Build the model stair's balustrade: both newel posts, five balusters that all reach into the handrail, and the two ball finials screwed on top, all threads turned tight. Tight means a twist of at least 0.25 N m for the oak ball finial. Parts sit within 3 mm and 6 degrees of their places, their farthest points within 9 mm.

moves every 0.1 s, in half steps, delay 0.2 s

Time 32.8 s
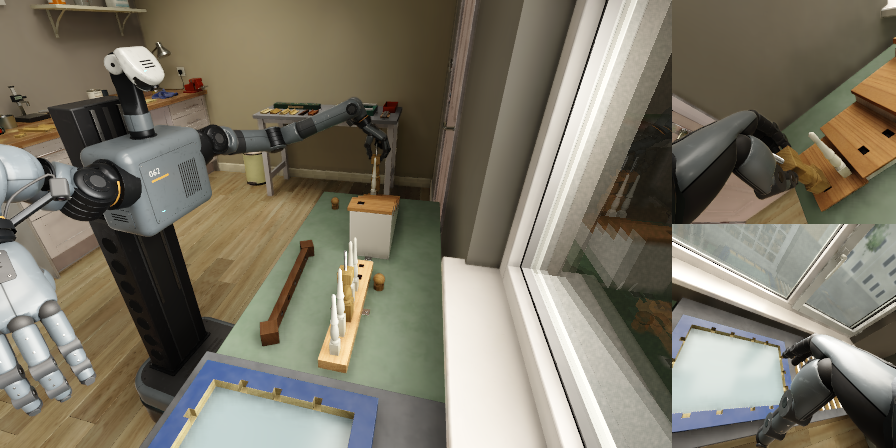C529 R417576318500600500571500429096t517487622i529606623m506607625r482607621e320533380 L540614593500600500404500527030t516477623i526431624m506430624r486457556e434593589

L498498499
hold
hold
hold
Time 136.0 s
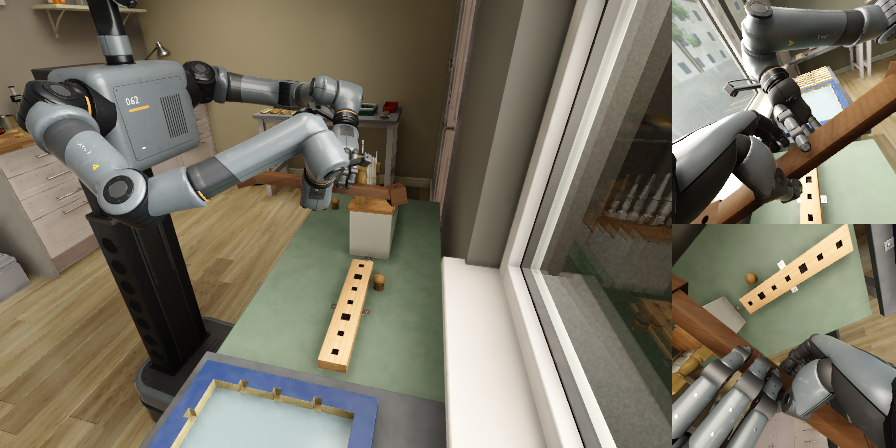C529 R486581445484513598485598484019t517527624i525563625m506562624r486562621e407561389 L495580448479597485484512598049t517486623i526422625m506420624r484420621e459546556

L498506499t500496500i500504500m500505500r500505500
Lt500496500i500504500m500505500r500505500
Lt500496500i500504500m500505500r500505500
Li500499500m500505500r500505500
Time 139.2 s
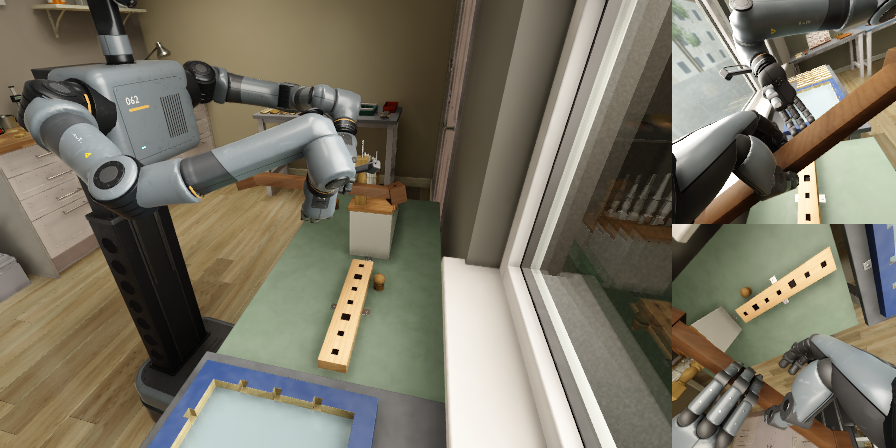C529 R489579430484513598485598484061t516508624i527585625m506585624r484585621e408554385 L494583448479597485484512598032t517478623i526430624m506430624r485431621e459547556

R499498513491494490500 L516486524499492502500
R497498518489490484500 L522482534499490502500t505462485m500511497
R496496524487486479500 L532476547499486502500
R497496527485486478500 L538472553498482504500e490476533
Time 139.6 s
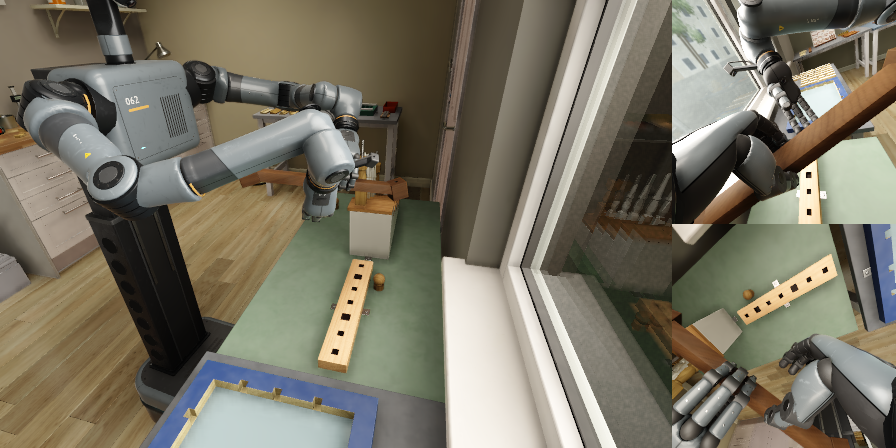C529 R489579432480520596494598479061t516508624i527585625m506585624r484585621e408554385 L498581452479596484478511597032t517478623i526430624m506430624r485431621e458546559

R497496527486486477500 L545468563500480504500
R496496529486484477500 L549464569500478504500
R496496529484484476500 L549464569500478504500
R496494529484484478500 L550464570498478504500
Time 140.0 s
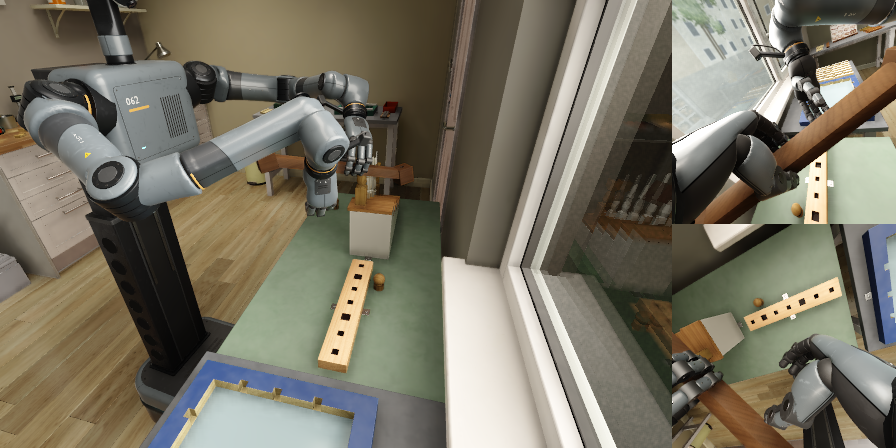C529 R488579438474534590513594469061t516508624i527585625m506585624r484585621e408554385 L507574465479596481464511593032t517478623i526430624m506430624r485431621e455541567

R496496529485484478500 L550464572498476504500
R496496529486486477500 L550466572500476504500
R494496528484486476500 L548466571500478504500
R494496528484484476500 L546466570501478503500
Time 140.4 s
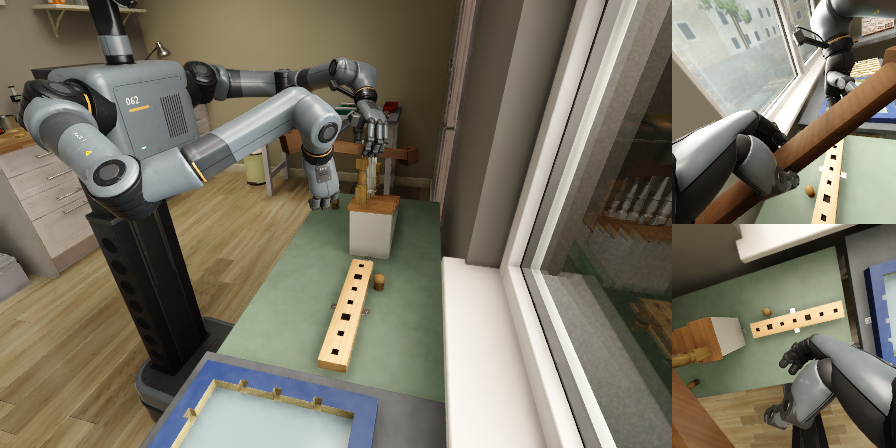C529 R488578444471549582533586461061t516508624i527585625m506585624r484585621e408554384 L519567480480595477448510585032t517478623i526430624m506430624r485431621e452537572

R494496528486484477500 L543470573501476503500e487474520
R494496528486484477500 L538476578500476504500e484478521
R495496526486486477500 L534482582498478504500e481480524
R494496528486486477500 L528488582498478504500
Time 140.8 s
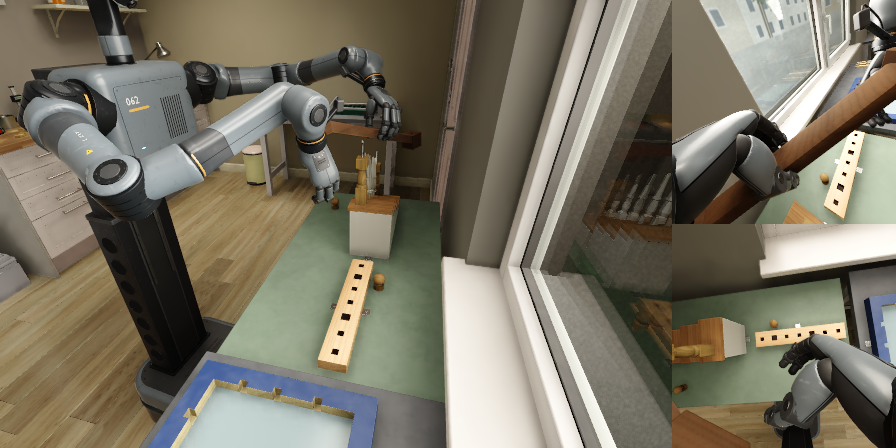C529 R487578449472563572552573457061t516508624i527585625m506585624r484585621e408553384 L528561496482595474434508574032t517478623i526430624m506430624r485431621e449532577

R494498528484484478500 L522494586500478504500
R494496528484484478500 L515502587500476504500
R494498528486484477500 L508510588500476504500
R494496530486486477500 L501516588499478502500
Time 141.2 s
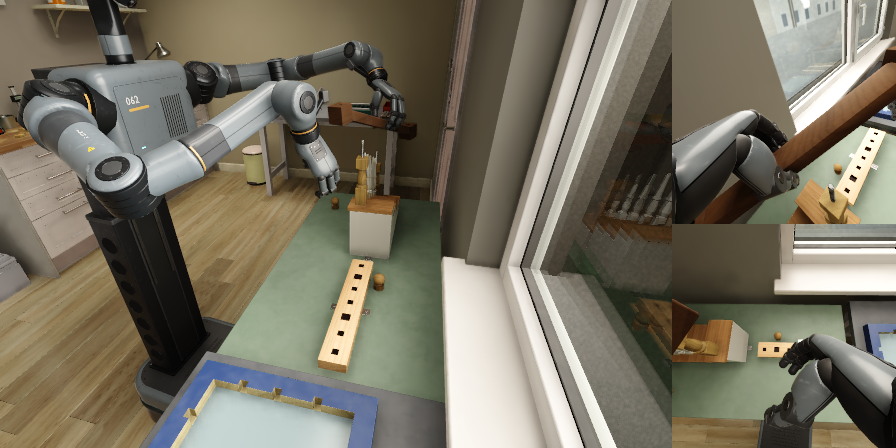C529 R486578455476576561569558456061t516508624i527585625m506585624r484585621e408553385 L534560514484594470422506562032t517478623i526430624m506430624r485431621e444529583

R492496529486486477500 L496520585499478502500
R492496529486484477500 L491526586500478504500
R494498528484484476500 L488528584500478504500
R494498528484484476500e506490502 L487532581500478504500
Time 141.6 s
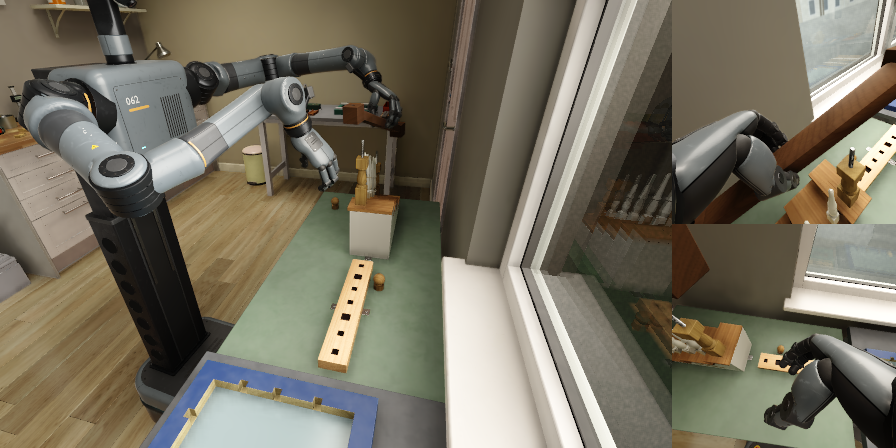C529 R485578461484585550582540459061t516508624i527585625m506585624r484585621e409552385 L534565532487594467412504548032t517478623i526430624m506430624r485431621e435526590

R493498527486484477500 L486534572500480504500
R493498525485486478500 L488532562499482502500
R493500527485486478500 L489530550499486502500
R493498527486484477500 L492526538501490503500
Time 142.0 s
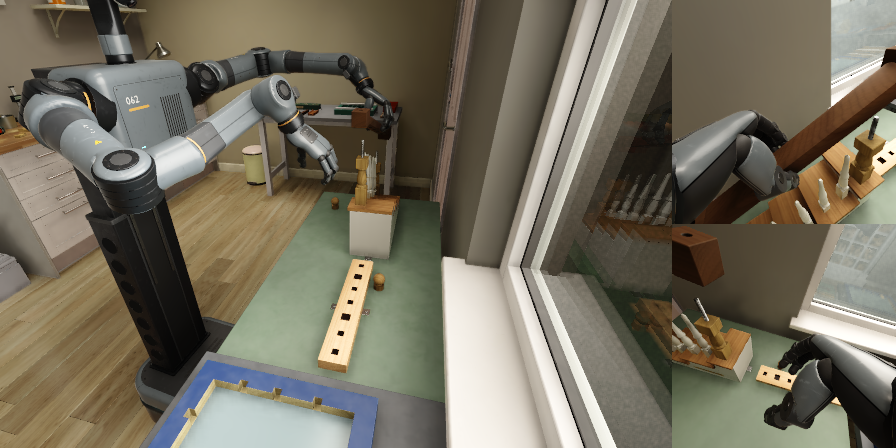C529 R485577467494593537592520466061t516508624i527585625m506585624r484585621e410551386 L532573548490593465406502534032t517478623i526430624m506430624r485431621e428520594

R493498527486484477500 L496522524501494503500
R494498528486484477500 L496518514500496500500
R493500527486484477500 L498512506
R493500527484484476500 L497506501
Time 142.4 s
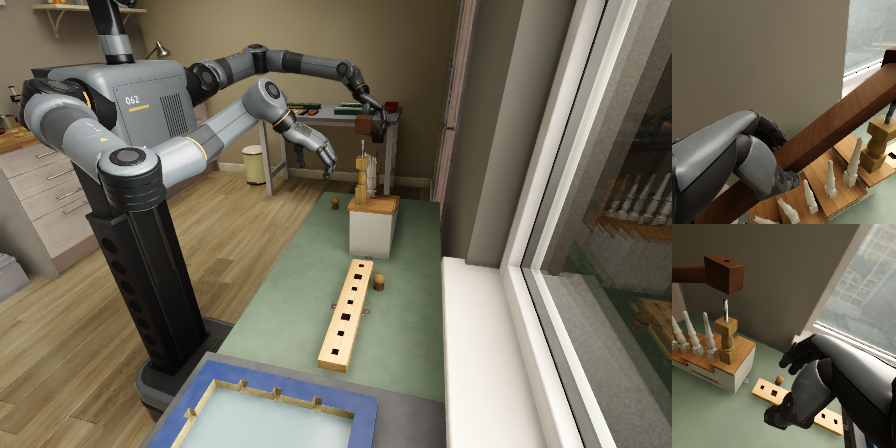C529 R484577473507596527597500476061t516508624i527585625m506585624r484585621e411550387 L531578554490593465404501529032t517478623i526430624m506430624r485431621e426519595

R493500527484486476500 L498502499
R493500527486486477500e509490508
R493500527486484477500
R493500525486484477500
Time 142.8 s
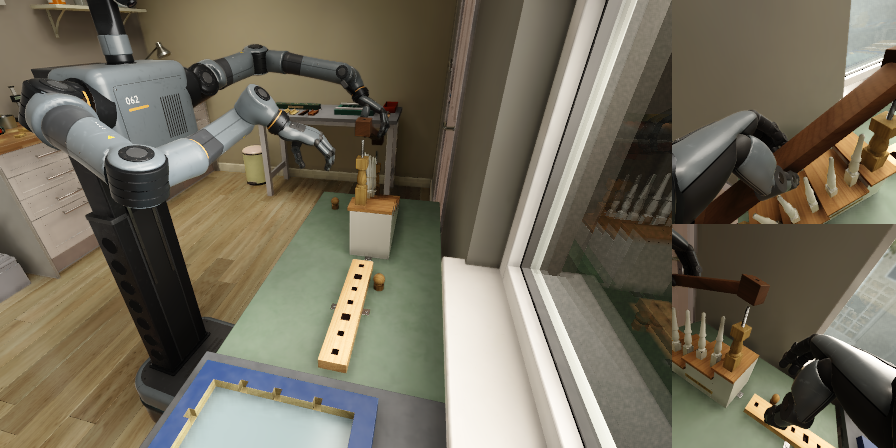C529 R483577478521596517597480488061t516508624i527585625m506585624r484585621e413549389 L531580554491593465404501529032t517478623i526430624m506430624r485431621e426520595

R493500527485484478500
R493500527485484478500
R492500523487486479500
R495500517490488483500
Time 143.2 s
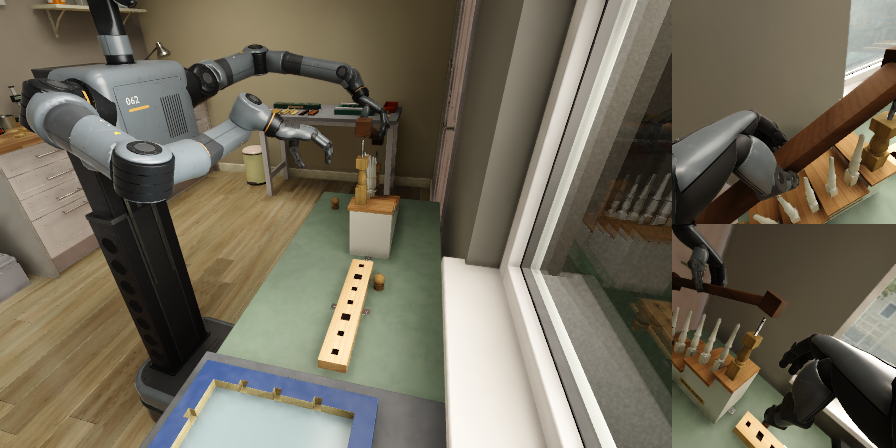C529 R483577484536593509593464504061t516508624i527585625m506585624r484585621e415548391 L531579554491593465404501529032t517478623i526430624m506430624r485431621e426520595

R496500514492492488500
R497500507495496491500
R498500504
hold
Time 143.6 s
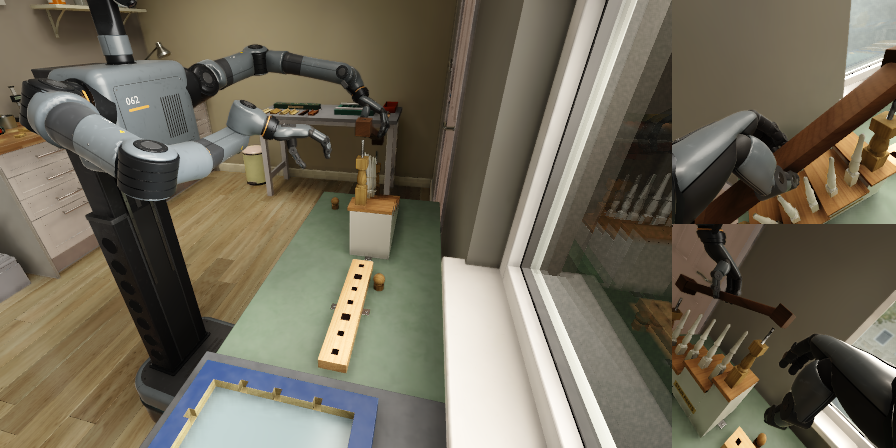C529 R482577487545589506588454512061t516508624i527585625m506585624r484585621e415549392 L531579555491593465404501529032t517478623i526430624m506430624r485431621e426520595

hold
hold
hold
hold
R498498499
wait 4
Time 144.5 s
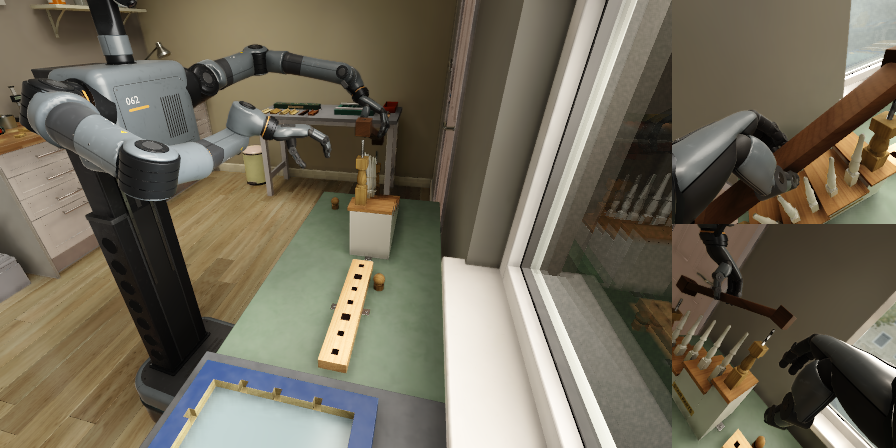C529 R482577487545589506588455512061t516508624i527585625m506585624r484585621e415549393 L530579554491593465404501529032t517478623i526430624m506430624r485431621e426520595

hold
L498496499
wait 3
L498500499
L498504499
L497506501
L497506501
L498506499
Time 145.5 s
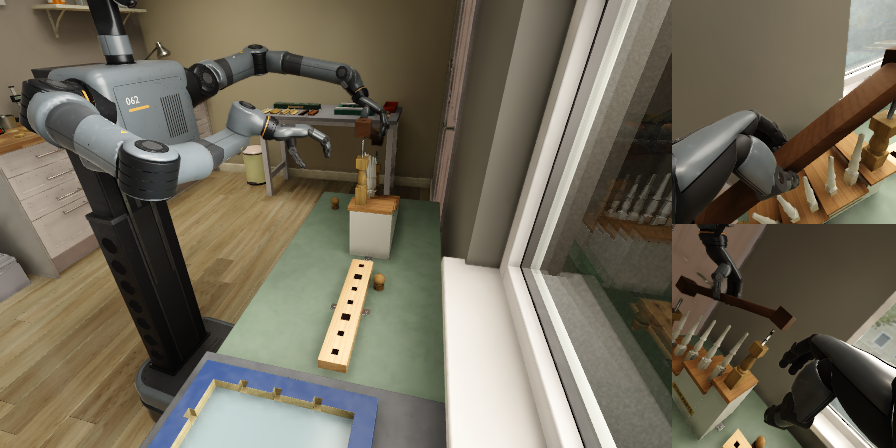C529 R482577487545589506588455512061t516508624i527585625m506585624r484585621e415549393 L530580554491593465404501529032t517478623i526430624m506430624r485431621e426520595

L498506499
L498504499
L498504499
L498504499
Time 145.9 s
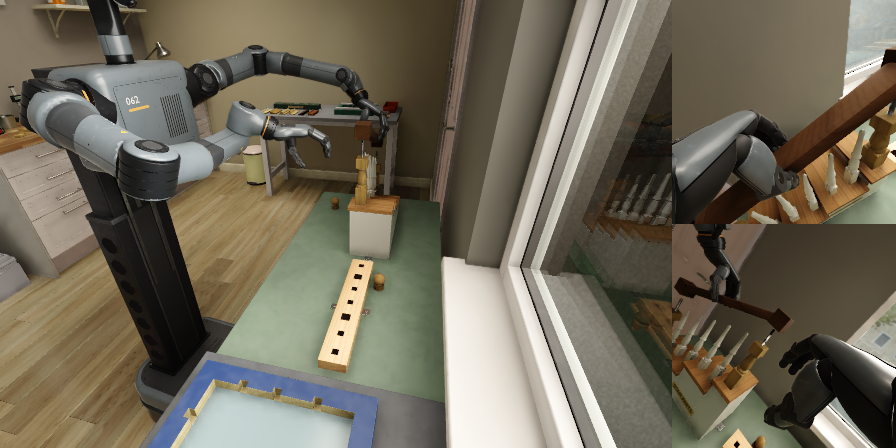C529 R482577487545589506588455512061t516508624i527585625m506585624r484585621e415549393 L530582555491593465404501529032t517478623i526430624m506430624r485431621e426520595

hold
L497502501
L498504499
L500506500e503494497
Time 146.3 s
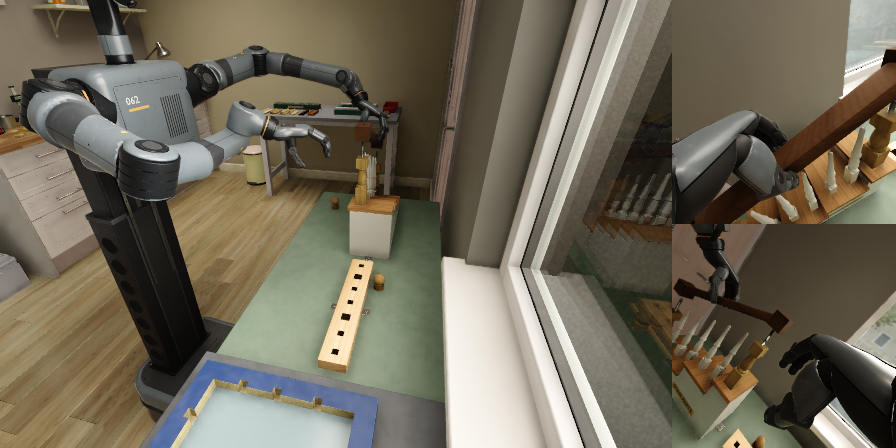C529 R482577487545589506588455512061t516508624i527585625m506585624r484585621e415549393 L530583555491593465404501529032t517478623i526430624m506430624r485431621e426521595

L500506500e505498498
L500504500
L498506499
hold
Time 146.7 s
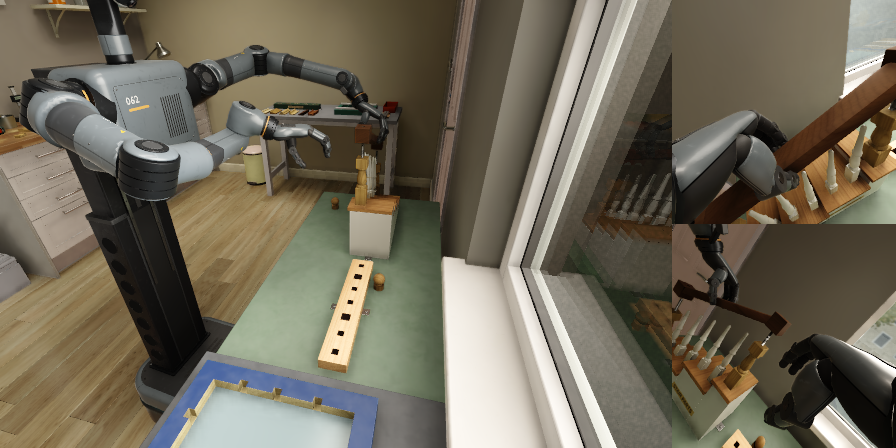C529 R482577487545589506588455512061t516508624i527585625m506585624r484585621e415549393 L530585555491593465404501529032t517478623i526430624m506430624r485431621e426521595

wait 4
Lr500508497
hold
hold
L498498499r500506498
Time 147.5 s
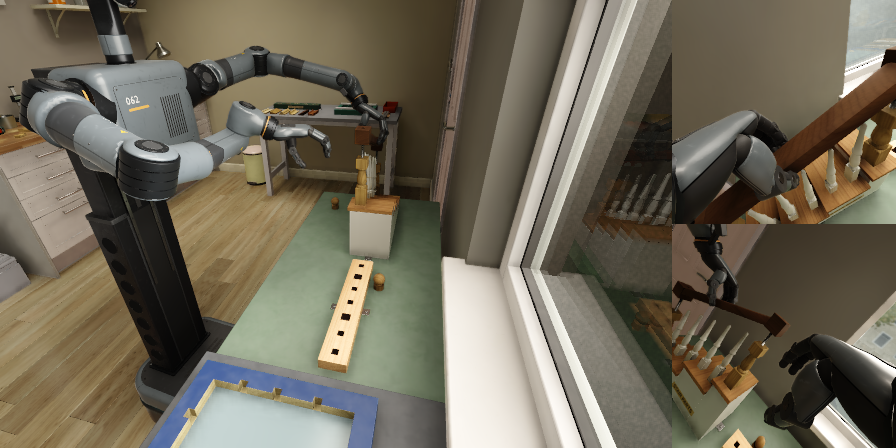C529 R482577487545589506588455512061t516508624i527585625m506585624r484585621e415549393 L530586555491593465404501529032t517478623i526430624m506430624r485431621e426521595

hold
L499500497
L499502497498500499500
hold
L499500497
hold
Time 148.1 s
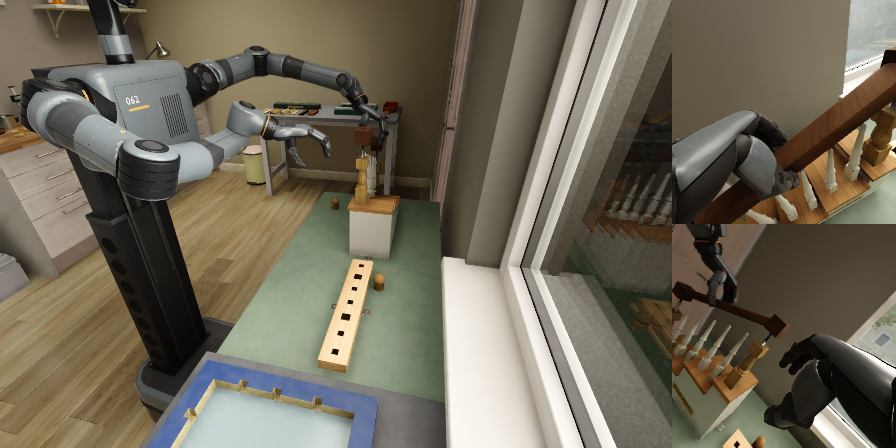C529 R482577487545589506588455512061t516508624i527585625m506585624r484585621e415549393 L530586554491593464404502529032t517478623i526430624m506430624r485431621e426521595

hold
hold
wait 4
L500496500
hold
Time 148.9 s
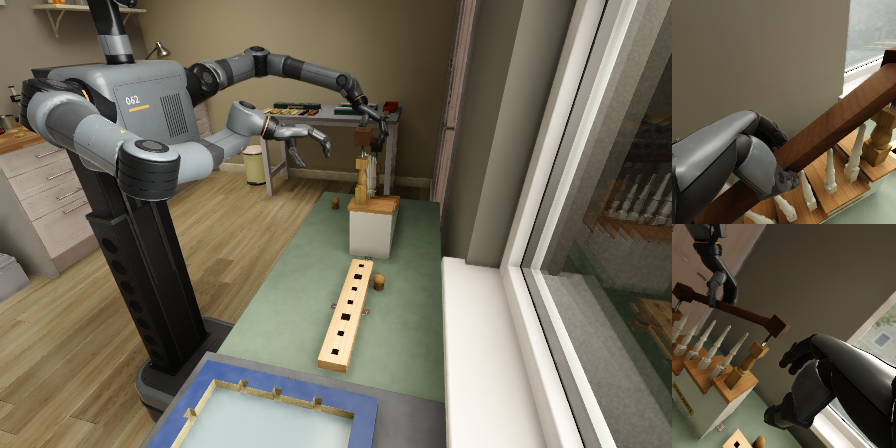C529 R482577487545589506588455512061t516508624i527585625m506585624r484585621e415549393 L530586554491593464404502529032t517478623i526430624m506430624r485431621e426521595

L500498500500502500500
L500498500
hold
hold
hold
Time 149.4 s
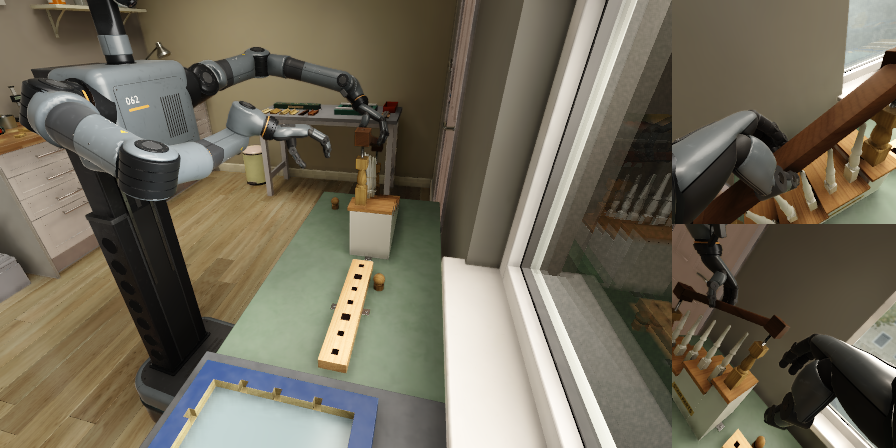C529 R482577487545589506588455512061t516508624i527585625m506585624r484585621e415549393 L530586554491593464404502529032t518478623i526430624m506430624r485431621e427522595

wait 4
L498498499499500502500
L499500497
hold
L500500500498500499500
L500502500t503462485r500506498
L498506499
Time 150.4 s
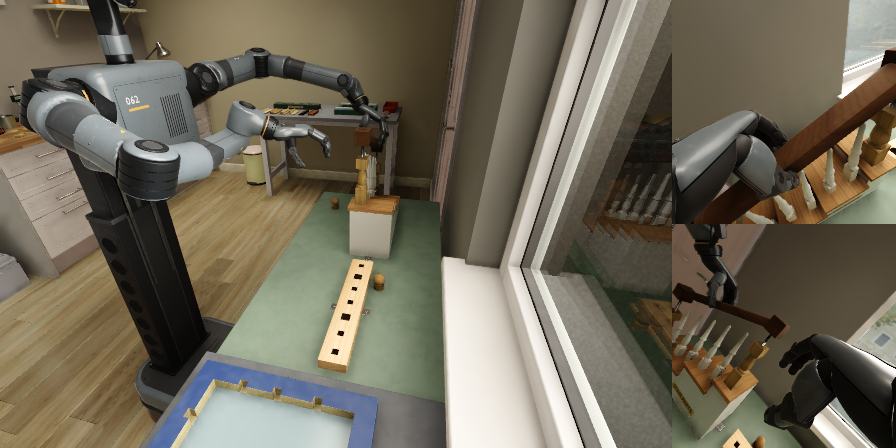C529 R482577487545589506588455512061t516508624i527585625m506585624r484585621e415549393 L530587554490593464404501529032t517478623i526430624m506430624r485431621e427522595

L498508499
L498508499
L500508500
L500508500r500505499
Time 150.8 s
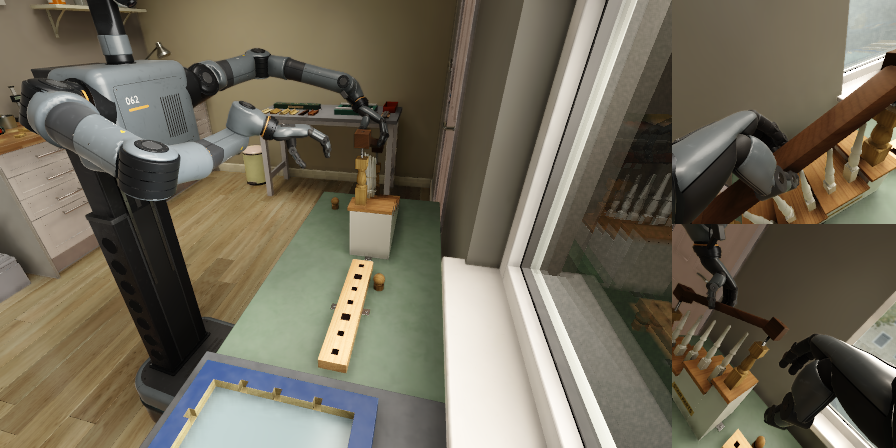C529 R482577487545589506588454512061t516508624i527585625m506585624r484585621e415549393 L530588554490593463404502529032t517478623i526430624m506430624r485431620e427523595

hold
L500502500
hold
hold
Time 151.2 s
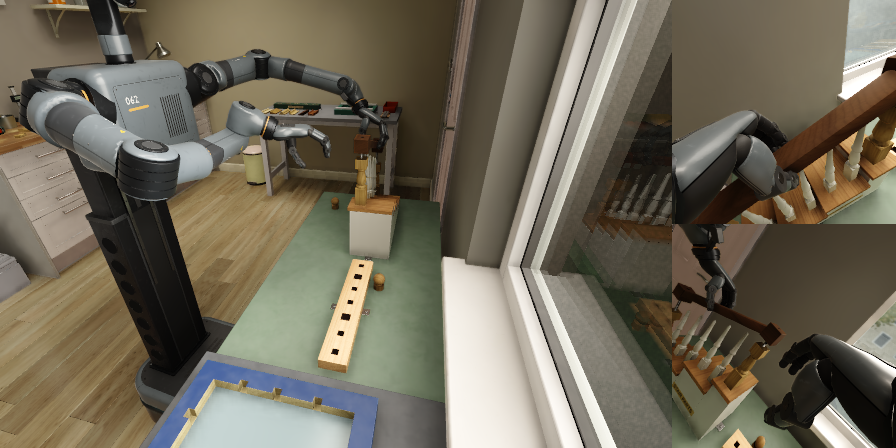C529 R482577487545589506588455512061t516508624i527585625m506585624r484585621e415549393 L530590554490593464404501529032t517478623i526430625m506430624r485431620e427524595

hold
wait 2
L498498499
L498498499498498499500
hold
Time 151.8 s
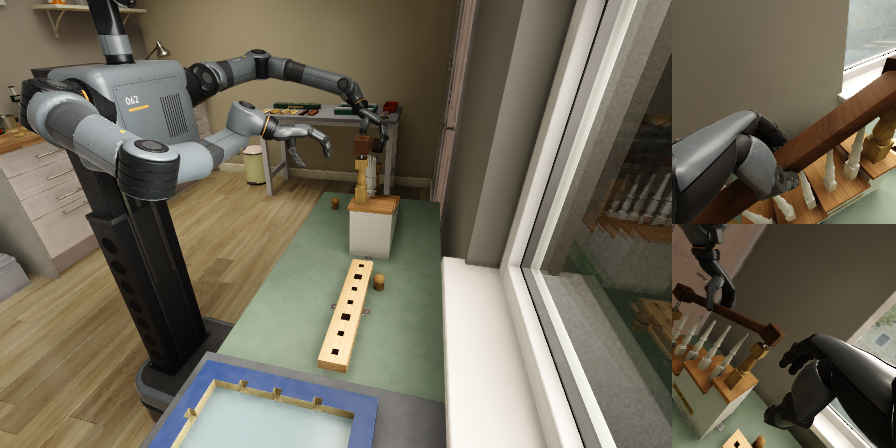C529 R482577487545589506588455512061t516508624i527585625m506585624r484585621e415549393 L530590554490593464404501529032t517478623i526430625m506430624r485431620e427524595

L498498499
L498502499
L498506499
L500508500
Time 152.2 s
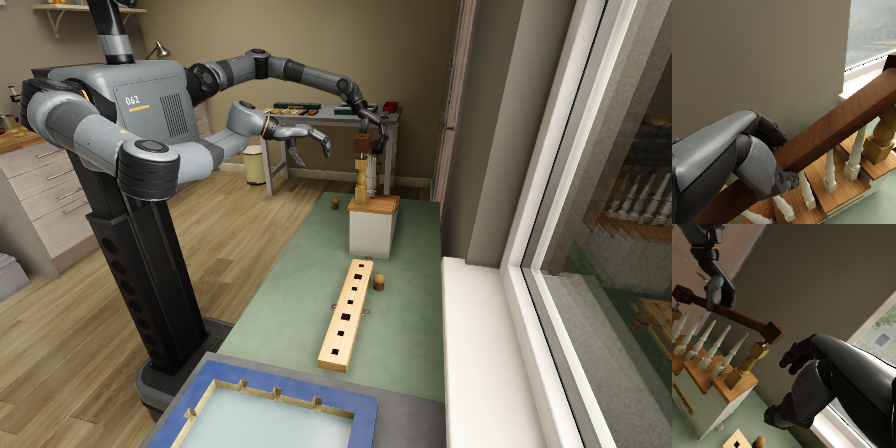C529 R482577487545589506588455512061t516508624i527585625m506585624r484585621e415549393 L530591554491592463404502528032t517478623i526430625m506430624r485431621e427523595

L500508500
hold
L498500499
hold
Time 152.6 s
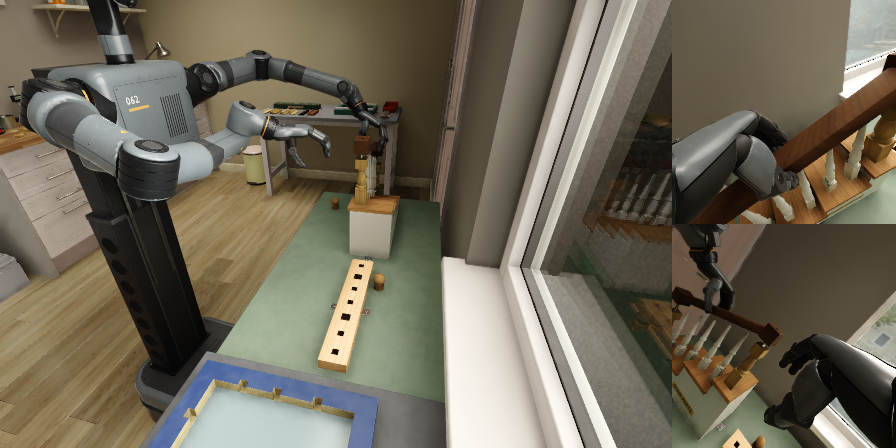C529 R482577487545589506588455512061t516508624i527585625m506585624r484585621e415549393 L530592554491592463404502529032t517478623i526430625m506430624r485431621e427524595

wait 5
L500500500
L500502500497500501500
L498502499
L498504499496500500500
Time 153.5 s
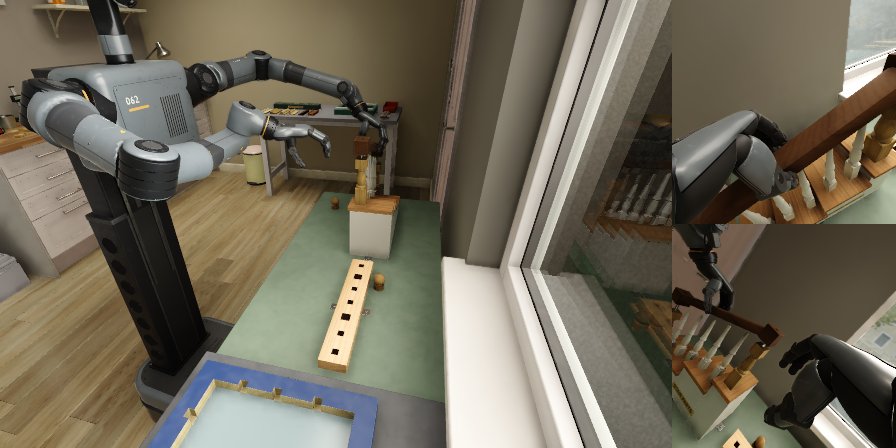C529 R482577487545589506588455512061t516508624i527585625m506585624r484585621e415549393 L530593554491592462404502528032t517478623i526430625m506430624r485431621e427525595

L498506499495500502500
L500506500495500502500
L500504500
L499504502496500500500
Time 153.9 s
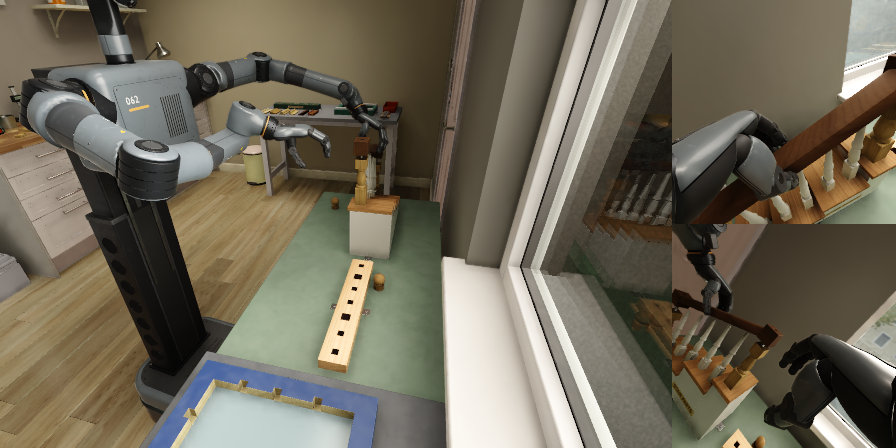C529 R482577487545589506588455512061t516508624i527585625m506585624r484585621e415549393 L530594554490591460404502528032t517478623i526430625m506430624r485431621e428526595

L499502502
L500502500497500501500
hold
L498498499
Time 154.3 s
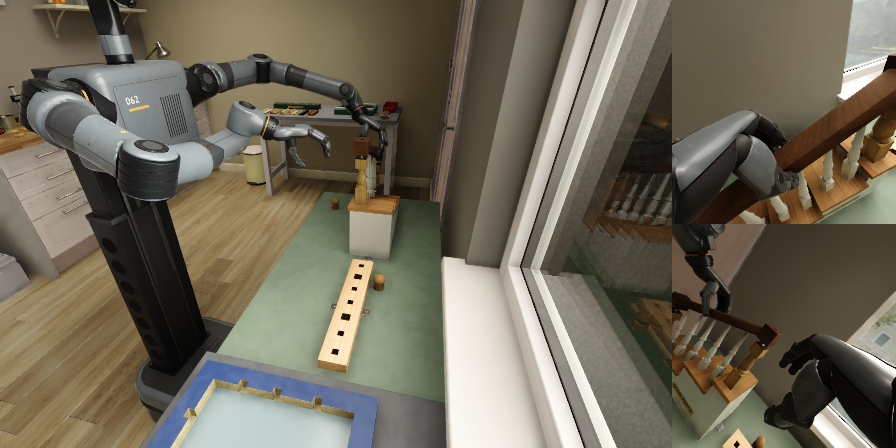C529 R482577487545589506588455512061t516508624i527585625m506585624r484585621e415549393 L530595554489590458404502528032t517478623i526430625m506430624r485431621e428527595

L498498499t505462485r500505499
hold
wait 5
L498500499497498501500
L499504502
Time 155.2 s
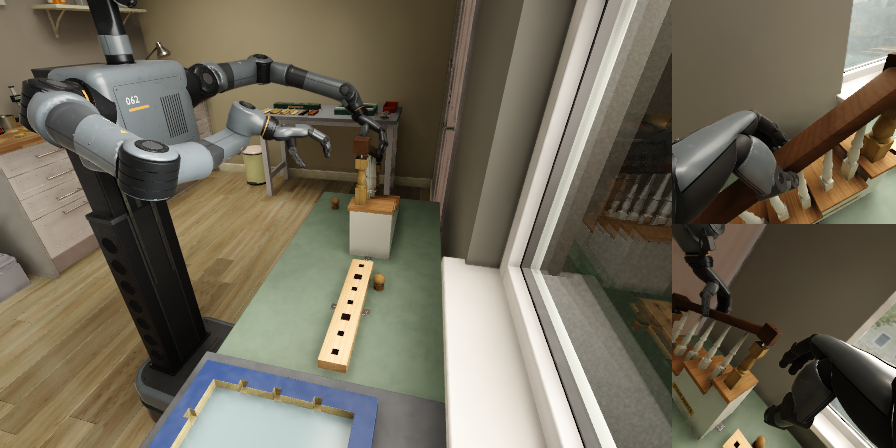C529 R482577487545589506588455512061t516508624i527585625m506585624r484585621e415549393 L530595554489590458404502528032t517478623i526430625m506430624r485431621e428528595

L499506502
L500506500
L500506500
L498506499
